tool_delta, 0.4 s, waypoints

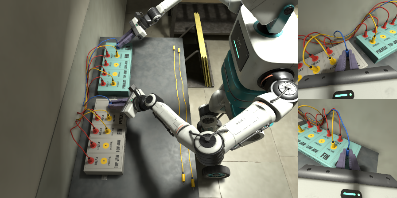R -165 893 973, -77 57 -30, -36 0 93, 13. L -168 892 556, -76 57 32, 39 0 92, 12. Base. Camera 971, 1 83 55, 100 -1 0

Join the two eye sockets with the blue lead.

R503500498500500499515 L503500498500501501515 B499500500
